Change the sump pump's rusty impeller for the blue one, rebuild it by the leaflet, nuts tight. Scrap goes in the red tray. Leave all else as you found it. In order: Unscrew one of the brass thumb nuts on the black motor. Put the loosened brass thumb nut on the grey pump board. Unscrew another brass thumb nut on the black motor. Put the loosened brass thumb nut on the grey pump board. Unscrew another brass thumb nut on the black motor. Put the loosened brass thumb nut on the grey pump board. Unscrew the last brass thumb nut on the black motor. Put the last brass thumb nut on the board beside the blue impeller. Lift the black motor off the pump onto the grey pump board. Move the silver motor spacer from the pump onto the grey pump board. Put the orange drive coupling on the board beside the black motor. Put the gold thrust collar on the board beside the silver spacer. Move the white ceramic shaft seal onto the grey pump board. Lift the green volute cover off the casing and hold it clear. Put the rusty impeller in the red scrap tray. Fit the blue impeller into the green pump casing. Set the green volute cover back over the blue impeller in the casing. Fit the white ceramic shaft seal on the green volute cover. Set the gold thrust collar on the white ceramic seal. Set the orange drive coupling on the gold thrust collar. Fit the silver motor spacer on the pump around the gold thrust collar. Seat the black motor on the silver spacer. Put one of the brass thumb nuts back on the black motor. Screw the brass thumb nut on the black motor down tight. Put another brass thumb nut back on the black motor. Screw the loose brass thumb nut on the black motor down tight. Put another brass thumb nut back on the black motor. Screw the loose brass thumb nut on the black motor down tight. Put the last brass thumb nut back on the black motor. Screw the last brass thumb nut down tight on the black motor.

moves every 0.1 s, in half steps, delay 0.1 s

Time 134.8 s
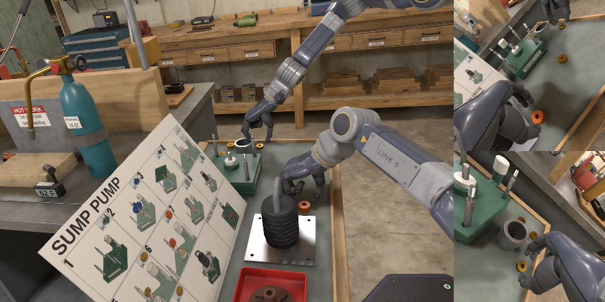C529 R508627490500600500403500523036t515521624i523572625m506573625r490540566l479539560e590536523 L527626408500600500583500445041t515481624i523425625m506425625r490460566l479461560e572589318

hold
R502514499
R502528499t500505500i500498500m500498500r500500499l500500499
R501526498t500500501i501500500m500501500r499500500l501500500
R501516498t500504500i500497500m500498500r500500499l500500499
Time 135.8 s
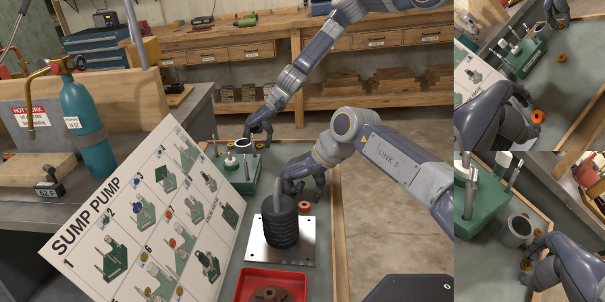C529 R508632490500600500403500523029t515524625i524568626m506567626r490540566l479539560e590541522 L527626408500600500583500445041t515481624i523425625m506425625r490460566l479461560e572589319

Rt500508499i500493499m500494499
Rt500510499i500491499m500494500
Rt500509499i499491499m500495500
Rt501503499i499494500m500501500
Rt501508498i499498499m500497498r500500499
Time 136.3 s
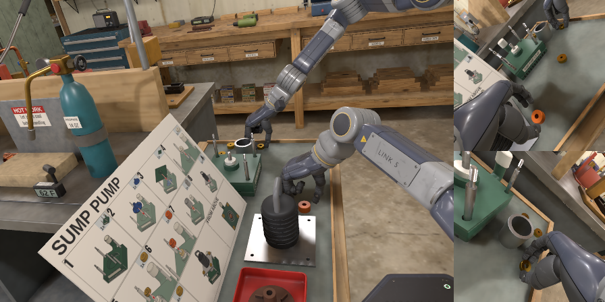C529 R508632490500600500403500523018t514527625i524560626m506561626r490540566l478539559e590541522 L527626408500600500583500445041t515481624i523425625m506425625r490460566l479461560e572589319

Rt502513496i499496498m500494497r500500497l501501498
Rt502519495i499495497m500493497
R502504501i499493497r500500497l501500497
R502500501r500500497l500500498
R500496500r500500497l500500498
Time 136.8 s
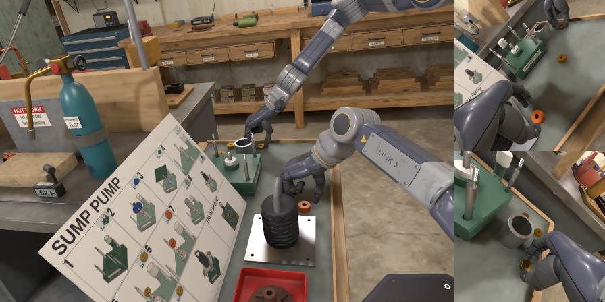C529 R508632490501600500403501523016t514529625i524560625m506561625r490540562l479540556e590541522 L527626408500600500583500445041t515481624i523425625m506425625r490460566l479461560e572589319

R500492500r500500497l500500498
R502486499
R504476495500498500500t502516495m499493497r500501497l500501498
R499444483500486500500e487444503
R494412471500474500500r500501498l500501498e479406500
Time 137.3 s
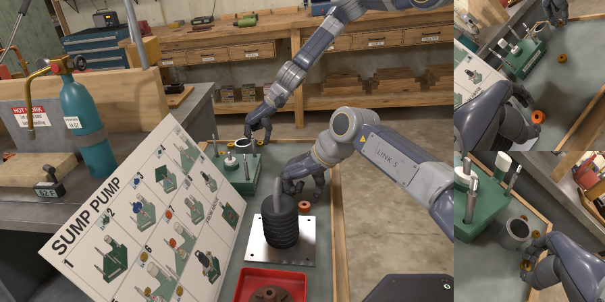C529 R508628489501600500402501521016t514529624i524560625m506561625r490541559l478540553e590539523 L527626408500600500583500445041t515481624i523425625m506425625r490460566l479461560e571589319

R490398462500468500500e477392492
R488400455500468500500t502515496i498492498r500501498l500501498e474388480
R480416440500468500500e468422474
R467436426500468500500e466478480
R456468415500468500500e454524481
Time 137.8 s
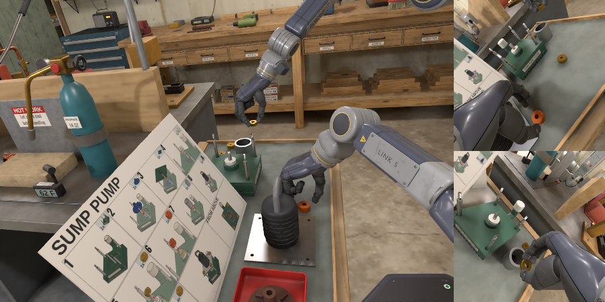C529 R503603476500600501400501491016t514530624i524561626m505561625r490542556l478542551e584513520 L527625408500600500583500445041t515481624i523425625m506425625r490460566l479461560e572589319

R450498411500468500500e436532469
R449514409500470500500e427530458
R448520411499470502500e432530456
R455518423499474502500
R467514441500480500500
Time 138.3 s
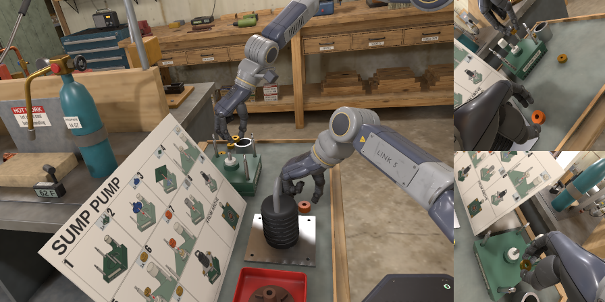C529 R488605450500600501408501461016t514530624i524561626m505561625r490542556l478542551e565521508 L527626408500600500583500445041t515481624i523425625m506425625r490460566l479461560e572589319

R484508468500488500500
R497502489
hold
hold
R502498501
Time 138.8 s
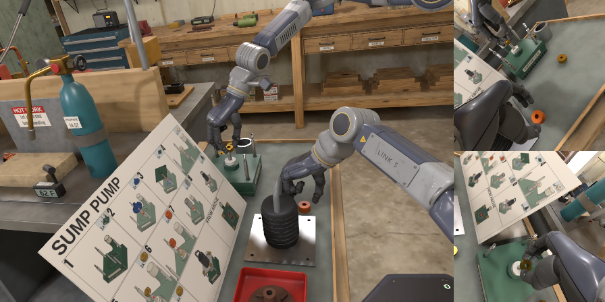C529 R486606446501600501410501456016t514530624i524561626m505561625r490542556l478542551e562524506 L527626408500600500583500445041t515481624i523425625m506425625r490460566l479461560e572589319

hold
R500500500 L503508497t500496500i500504500m500504500
R500504500 L505522495
R501510498 L505530495t500500501i500500501m500501500
R502514499 L503526497t500496500i500501500m500501500
R502518499 L502518499t500498500i500503500m500503500
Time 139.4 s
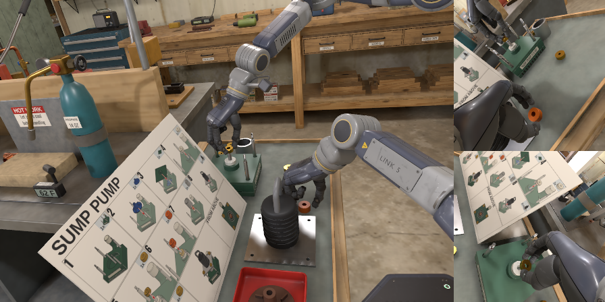C529 R485608446501600501410501456016t514530624i524561626m505561625r490542556l478542551e562525506 L528630407500600500583500445035t515478624i523428625m506428625r490460566l479461560e574590318

R502522499e493512494 L502510499t500495500i500505500m500504500
R502520499e493508494 L502504499t500495500i500504500m500504500
R502514499 Li500505500m500504500
R502508501t500507498i499495498m500496499 Lt500494500i500505500m500504500
R502504501t501500500i500501500m500499500 Lt500497500i500505500m500504500
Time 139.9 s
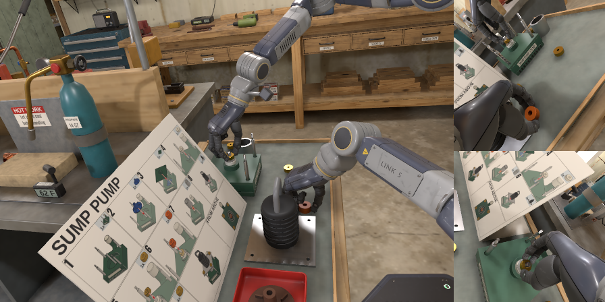C529 R485613446501600501410501456016t514530624i524561626m505561625r490542556l478542551e561527505 L528632407500600500583500445025t515473625i523434625m506434625r490460566l479461560e575590318

R502502499t500499500i500502500m500501500 Li500501500m501500500
Rt500498500i500503500m500503500 Lt500492498i500503499m500502499r500500499l500500499
Rt500497500i500503500m500504500 L502498499t501486496i499505498m500505498r500500497l500500497
Rt500493500i500509500m500508500r500499502l500499501 L502494499t501484495i499507497m500507497l501500497
R502484501m500507500r500499504l500498504 L499482502i499507498r500500497
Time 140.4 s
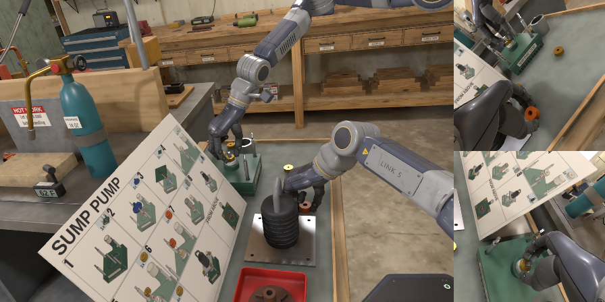C529 R485614446501600501410501456022t514527625i524564626m505564625r490542556l478542551e561528505 L528632407501600500583500445022t515471625i524435626m506434625r490460565l479461558e575590318

R503460503t500487500i500514500m500513500r500499503l500499503 L496462505499502502500i499509498m500508497r500500497l501499498
R509450521t501482500i499518500m501518500r500499506l501499505 L484450518499506502500l501500498e459484513
R517458549t501486500m501515500l501499504 L469446537500512500500r500500497l500500498e432474527
R525480574r500500504l501499504 L454450553500516500500l500500498e418466541
R530502585r500500502l500500502 L444456565500516500500t502485496r499500497l500500498e415460549
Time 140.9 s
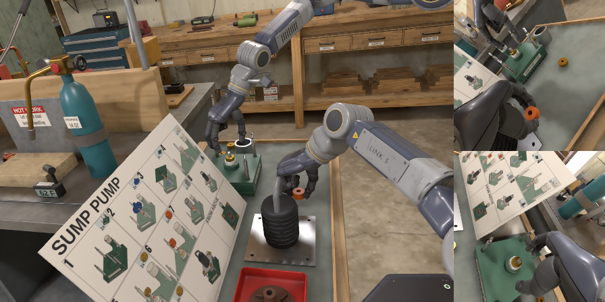C529 R487605451500600501410501456064t515507625i524586626m506586626r491540563l479539557e566523509 L524622411500600500581500441021t515471624i524436625m507435625r491460560l479461555e566587321

R530516585r500500502l500500502 L441460570502516501500e420452554
R530524583 L440460572502516501500r500499498l500499498e428450556
R526534570500498500500 L439462570502516501500e437448561
R518548545 L438464566502516501500e445448561
R510542522 L433468562501514502500r499499499l500499499e456450560
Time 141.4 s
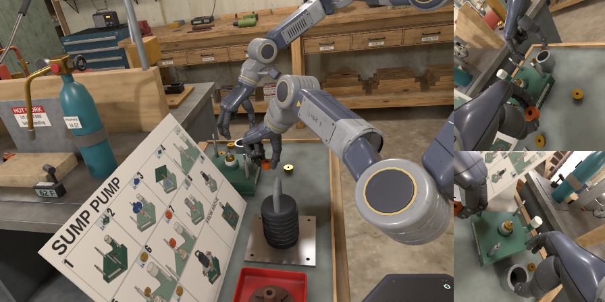C529 R494610474500600500411500455068t515505625i523588626m506588626r491540566l479539560e581529520 L507611431501600500570499429021t515471624i524436625m507435625r490459557l479460552e545574337

R504520507 L426476556501514502500e466452563
L427484544502514501500e475458557
L434494527502512501500r500498499e484468548
L453500514501508502500
hold
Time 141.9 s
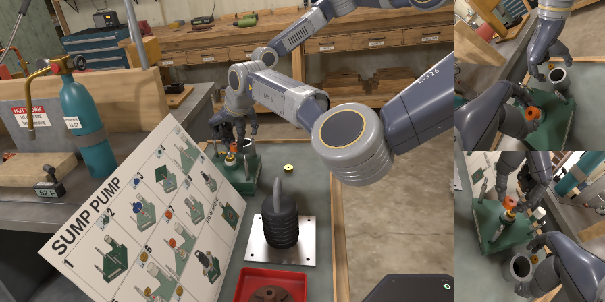C529 R495616478500600500411501455068t515505625i523588626m506588626r491540566l479539560e583534520 L487606446501600500559500420021t515471624i524436625m507435625r490457556l478459551e535560355

hold
L502500494
hold
R501512498t500504500i500496500m500496500 L501504496t502479494i498510497m499509497
R501536498 L501510496t502478493i498511496m499510496
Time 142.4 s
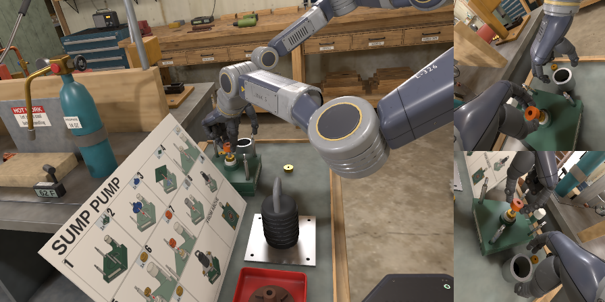C529 R495616477500600501411501455068t515505625i523588626m506588626r491540566l479539560e583534520 L485606446500600500559500419021t515471624i524436625m507435625r490457555l478459551e536560354

R502546499 L501514496
R502540499t500505500m500497500l500500499e492528492 L501516498
R502526499t500502500i500498500m500496500l501500500e493516494 L501514498
R503510497t500503500i500496500m500495500 L501514496
R501500496t500504500m500495500 L501510496t501489497i499506498m500505498
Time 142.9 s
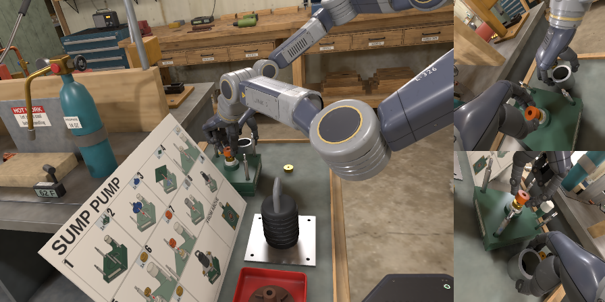C529 R495626478501600501411501455057t515511625i523584626m506582626r491540566l479539559e582540519 L485610446500600500559500419020t516471624i524436625m506435625r490457555l478459551e536562355

Ri500496500m500500499 L501506496t499500500i500501500m500501500
Rt499499500i500495500m500501500 Lt500501500i500499500m500498500
Rt500506499i500497499m500495499l500500499 Lt500502500i500498500m500497500
Rt501515498i500494499m500491498r500500497l500500498 L503500497t500503500i500497500m500496500
Rt502523496i499491498m500489497l500500497 Lt499508500i500492500m500493500r500501502l500501501
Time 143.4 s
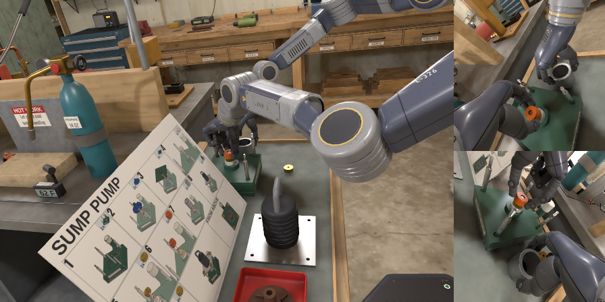C529 R495626477500600500411501455053t515512625i524580626m506580625r491540566l479539559e581540519 L485612446500600500559500419025t516473625i524433625m506433625r490457555l478459551e537563355

Rm500490498r500500497 L503484497i499492500m500493500r500502504l500500503
Rt501523496i499489499m500488498r500500497l500500497 L504458493500502500500t500514500i499486500m500487500l500501503
Rt501522496 L510438480500504500500t500519500i500481500m500481500r500501506l501502505
R502494499r499500497l500501498 L520430458500508500500t500520500i500481500m500480500r500501505l500501503e490482456
R501478496r499500497l500501498 L529438435500510500500r500501504l500500503
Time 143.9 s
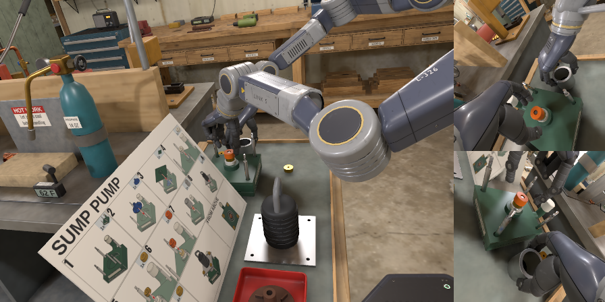C529 R495626478500600500411501455050t516514624i524579625m506578625r491540561l479539555e582540519 L486604444500600500558500418058t515489625i524416626m506416625r490459560l478460555e535561352

R500454494 L533452420500512500500r500500502l500500503
R497430487r500501498l500501498e498456506 L537464413501512498500r500500502l501500502
R493410479e491442502 L540472410501512498500e522512421
R484408460e479440492 L541478408498512499500r500500501l501500501e528510423
R478418438r500501499l500501499e462446479 L541480408498510499500e533512426
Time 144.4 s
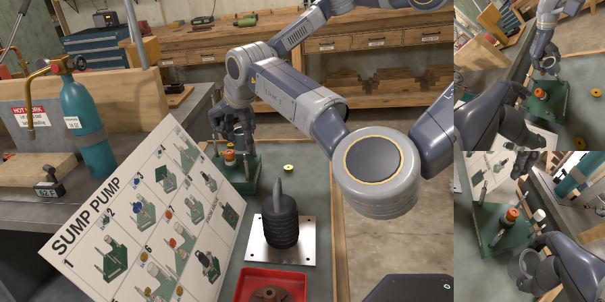C529 R494612475500600501411501455049t516514624i524579625m506578625r490541558l478541552e581531520 L494592423500600501549501413084t515503625i524404625m506404625r490460565l479461559e538562332

R475442418e449456467 L541482408501510498500e539516430
R473466403e437468457 L539480407501512498500e542512433
R477486404r500501499e440480454 L541482408499512498500
R482496418e445490453 L540484410499512498500
R489498445 L534500422501510498500
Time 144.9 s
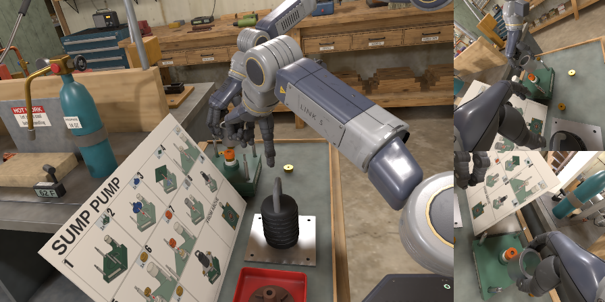C529 R487599453501600501411501455049t516514624i524579625m506578625r490542556l478542551e568519511 L505586398499600500540501408084t515503625i524404625m506404625r490460566l479461559e549566312

R496498476 L526526445500508500500
L517534469498506499500
L507518490
hold
hold
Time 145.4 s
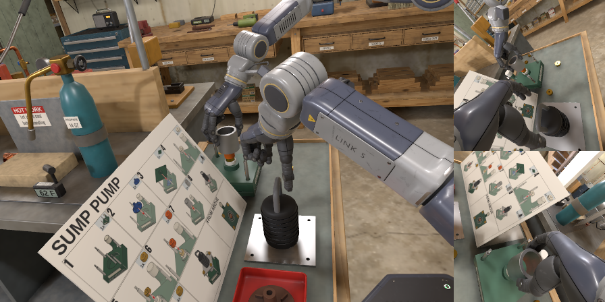C529 R485599446501600501411501455049t516514624i524579625m506578625r490542556l478542551e563519506 L510591385500600500534500406084t515503625i524404625m506404625r490460566l479461559e560571305

hold
hold
hold
R504498501
hold
hold
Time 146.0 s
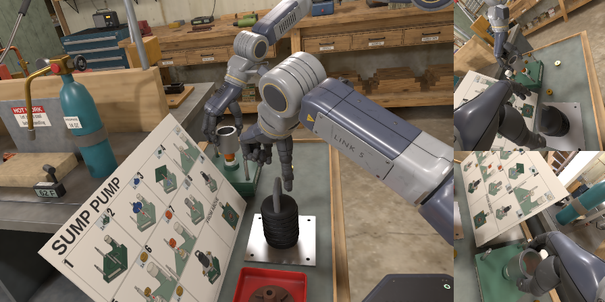C529 R485599446500600501411501455049t516514624i524579625m506578625r490542556l478542551e563519507 L510591385500600500534500406084t515503625i524404625m506404625r490460566l479461559e560571305

hold
R501504498t503535491i498482497m499482494 L504538501
R501510498t505548482i497475494m499475491 L504574501
R501514498t505549481i497475494m499474490r500501500 L504586501500498500500e537538508
R502516501t504550480i498473493m500473490 L504582501e535532508
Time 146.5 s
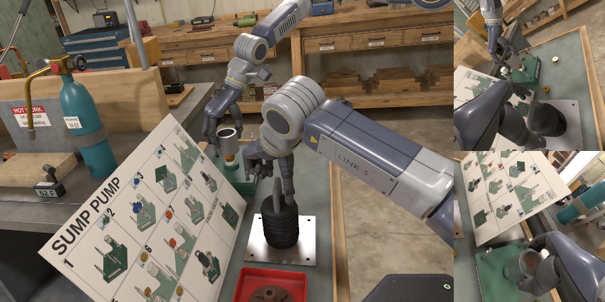C529 R485601446500600501411501455048t516515624i523579625m506578625r490542556l478542551e563520506 L510601385500600500534500406084t515503625i524404625m506404625r490460566l479461559e564575306

R504526501m500473490 L504566499500498500500
R502534499 L502548499t500497500i500504500m500504500
R502538499e490520491 L502526501m500505500
R502538499 L502510501t500497500i500505500m500505500
R502528501 Lt500497500i500505500m500505500
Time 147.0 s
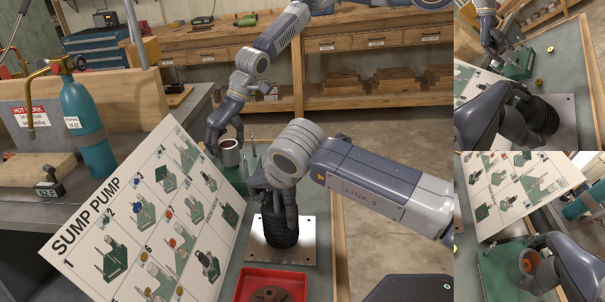C529 R485610446501600501411501455048t516515624i525578625m507578625r490543556l478542551e561524505 L511615386500600500535500406077t515500625i524408625m506408625r490460566l479461559e571582308

R502518499t503539488i497480496m499479494 L502498499t500497500i500505500m500505500
R502508501t501514498i499493499m500493498 Lt500497500i500505500m500505500
R502502501t500499500i500501500m500501500 Lt500497500i501500500m500505500
Rt500498500i500502500m500502500 Li500499500m501500500
Rt500498500i500503500m500503500 Lt500501500i500501500m500501500
